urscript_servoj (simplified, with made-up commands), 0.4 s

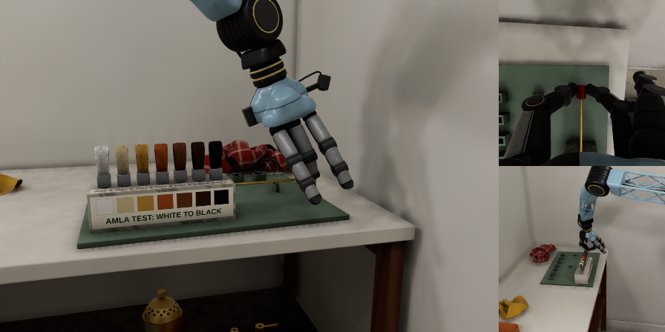R joints 20 78 -45 83 -127 -28 -63, 534 -657 73, -10 -37 -92, -96 27 0, 11, tips 0 -19 175, 30 98 175, 0 15 177, -30 108 170. Torso joints 708. Camera -51 -203 246, 85 -49 -22, -50 -87 0
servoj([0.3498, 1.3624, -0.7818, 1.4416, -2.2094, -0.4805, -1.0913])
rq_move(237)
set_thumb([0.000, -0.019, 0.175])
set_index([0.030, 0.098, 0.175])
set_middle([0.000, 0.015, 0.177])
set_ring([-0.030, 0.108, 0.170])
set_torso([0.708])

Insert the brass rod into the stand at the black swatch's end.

servoj([0.2569, 1.3316, -0.7714, 1.5402, -2.1887, -0.4540, -1.0710])
rq_move(255)
set_thumb([0.000, 0.005, 0.164])
set_middle([0.000, -0.020, 0.158])
set_ring([-0.030, 0.109, 0.169])
